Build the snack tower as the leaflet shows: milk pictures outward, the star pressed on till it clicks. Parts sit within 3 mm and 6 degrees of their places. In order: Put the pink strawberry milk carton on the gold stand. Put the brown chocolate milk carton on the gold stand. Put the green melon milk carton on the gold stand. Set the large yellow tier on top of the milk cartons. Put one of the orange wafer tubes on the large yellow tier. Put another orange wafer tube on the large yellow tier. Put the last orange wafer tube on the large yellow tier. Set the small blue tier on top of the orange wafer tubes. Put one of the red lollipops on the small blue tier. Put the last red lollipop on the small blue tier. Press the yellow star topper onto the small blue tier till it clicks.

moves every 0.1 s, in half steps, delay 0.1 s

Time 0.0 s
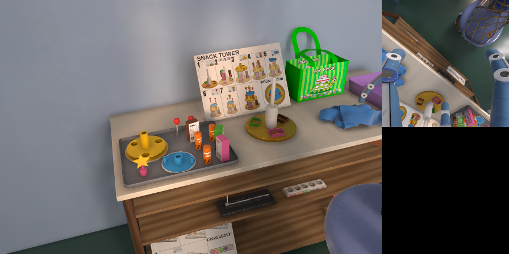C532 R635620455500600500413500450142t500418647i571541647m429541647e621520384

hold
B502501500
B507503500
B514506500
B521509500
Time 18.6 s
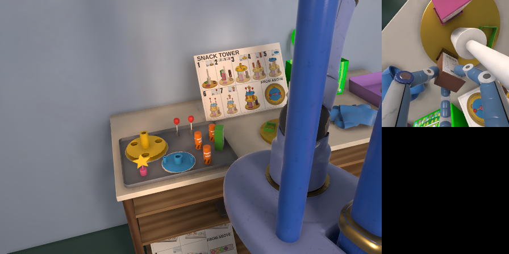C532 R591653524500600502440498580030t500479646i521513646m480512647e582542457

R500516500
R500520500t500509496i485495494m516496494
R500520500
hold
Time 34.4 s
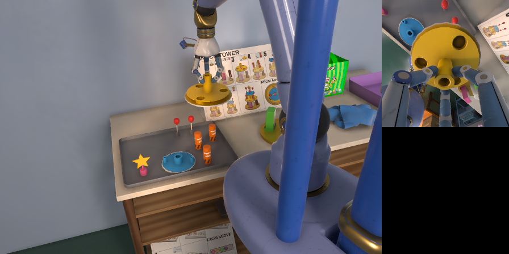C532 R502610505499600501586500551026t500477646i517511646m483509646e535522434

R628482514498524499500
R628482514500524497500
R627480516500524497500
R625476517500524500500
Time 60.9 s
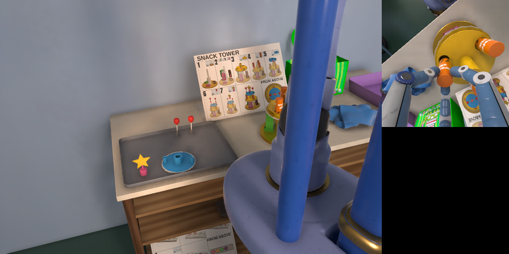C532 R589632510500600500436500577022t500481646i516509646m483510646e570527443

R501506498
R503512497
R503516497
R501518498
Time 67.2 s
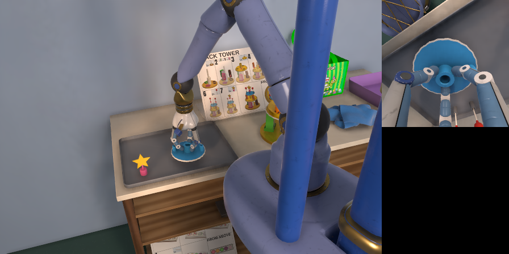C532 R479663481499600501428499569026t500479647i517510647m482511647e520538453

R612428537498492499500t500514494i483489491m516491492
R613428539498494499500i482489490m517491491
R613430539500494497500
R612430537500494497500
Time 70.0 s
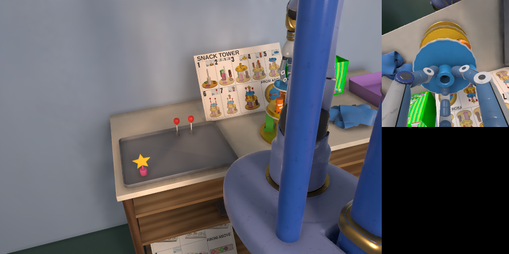C532 R576623516500600499418501557025t500479647i517510647m482510647e568526442

R500528500
R500516500
R500506500
Ri483489490m517491491
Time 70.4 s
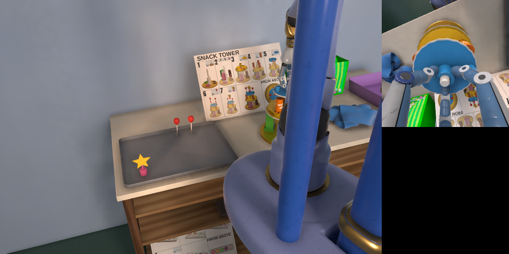C532 R576628516500600500418501557025t500479647i517510647m481510647e568527444

hold
hold
R500500500t500507497i491495496m509495496
R500502497t500501500i499500500m500499500
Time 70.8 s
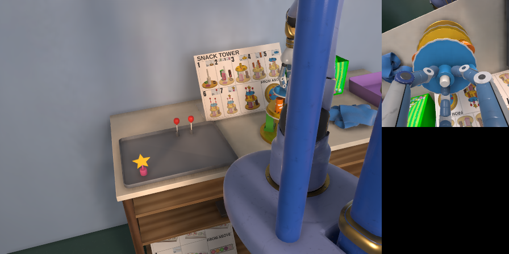C532 R576628516500600500418501557025t500479647i517510647m482511647e569527444

Rt500499500i500501500m499500500
Rt500498500i501501500m499501500
Rt500498500i502501500m499501500
R500498500t500497500m498501500
R500484500t500494499i507504499m493504499
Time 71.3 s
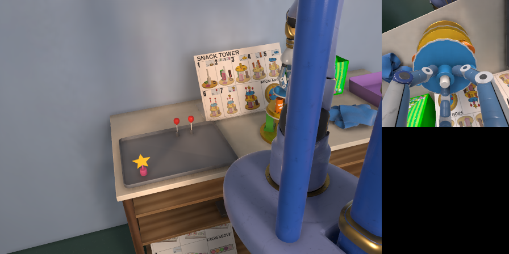C532 R576628515500600500418500557030t500476647i519511647m480512647e568527444

R497466500m495503499
R484452500
R466448498t500499500i502501500
R430468494
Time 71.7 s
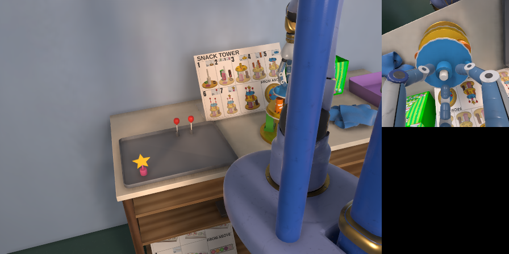C532 R575622515500600500418500557043t500471646i525515646m474515646e567526442

R398496492500498500500
R384522490500496500500
R381536490
R380542495500498500500
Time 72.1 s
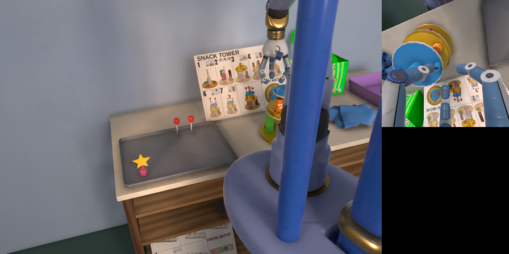C532 R556620514501600500417501556043t500470646i526515647m474515646e560524440

R382546499500496500500e476516535
R382548504
R384548509500496503500
R384550516
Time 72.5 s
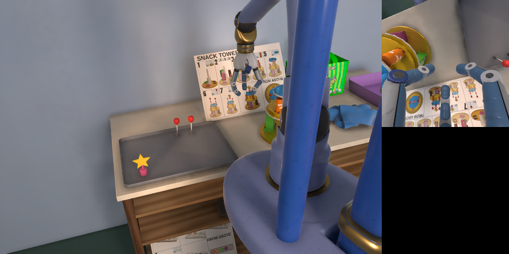C532 R530630513501600500416501554043t500470646i526515647m474515646e554527447

R385550520502496501500
R388550527502496501500
R388552530502496501500
R390552534
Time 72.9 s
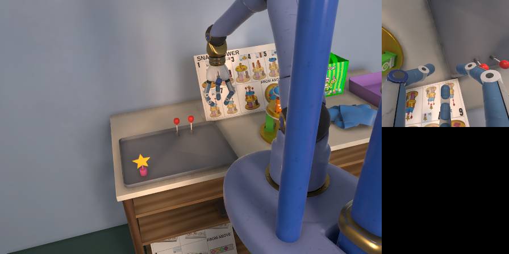C532 R505641517501600500415501552043t500470646i526515647m474515646e543536459

R395550533502498501500
R416540527
R441528519
R471514510
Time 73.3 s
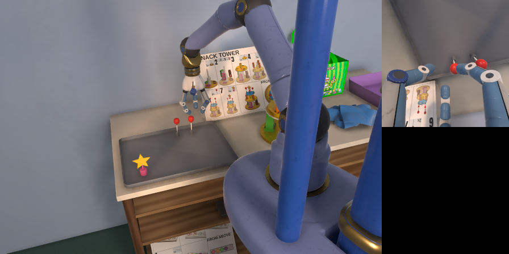C532 R484651523501600499414501551043t500471646i526515647m474515646e529550469

R492504504
hold
R502498501
R502502501t500502500i498498500m501499500
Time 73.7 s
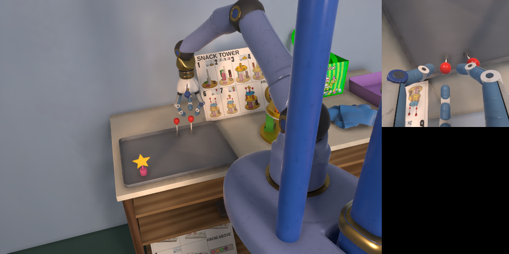C532 R480653524501600500414501551043t500471646i526515647m474515646e527552470

R502516504502500501500t500504500i496497500m503498500
R501532506t500504500
R501538506t500504500i496498500m503498500
R500532500t500504500i496498500m503498500
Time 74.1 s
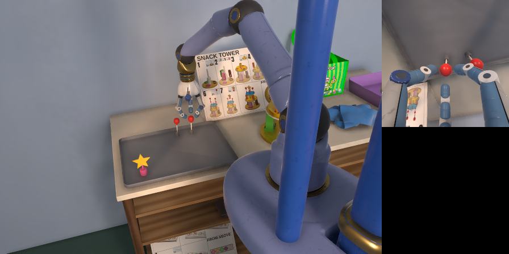C532 R480657525500600501414500551036t500474646i522513647m477513646e526554471

R500520500t500504500i496498500m503498500
R500510500t500504500i496498500m503498500
R500504500t500504500i496498500m503498500
Rt500504500i496498500m504498500
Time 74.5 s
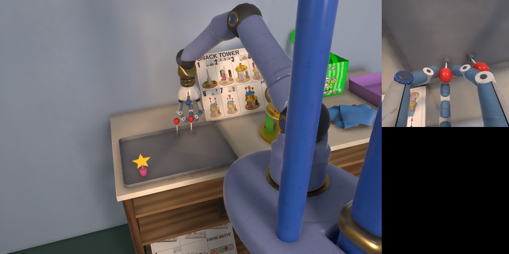C532 R480661526500600501414500551027t500479646i518510647m480511646e526557472

Rt500504500i496497500
Rt500499500i500500499m504498500
Rt500501500i498499499m500501500
Rt500505498i494496497m504498498
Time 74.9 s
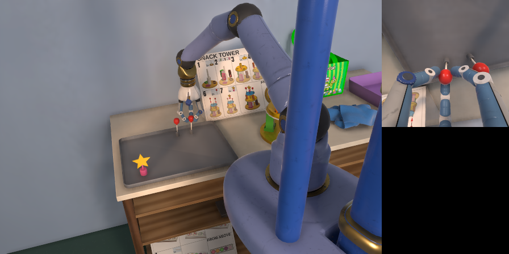C532 R480661525500600501414500551023t500481647i517510647m483510647e526557472

Rt500509496i489493495m508496496
R500498500t500508497m508495496
R500484500t500507497i491494496
R500464500
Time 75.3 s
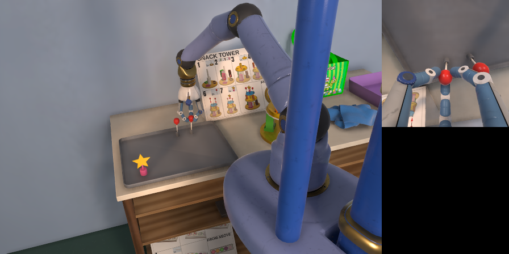C532 R480661525500600501414500551020t500482646i515509646m483510646e526557472

R507434498
R515408497
R538398495498498496500
R562402494497498495500t500508497i490493495m509495496
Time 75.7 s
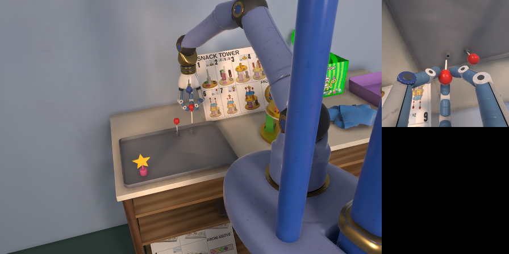C532 R482646525500600501414500550020t500482646i515509647m483509646e528550468

R583416490495500493500t500509496i488492494m511494495
R598430487495500493500t500510496
R609444486494500492500
R615452486494500492500e555464468
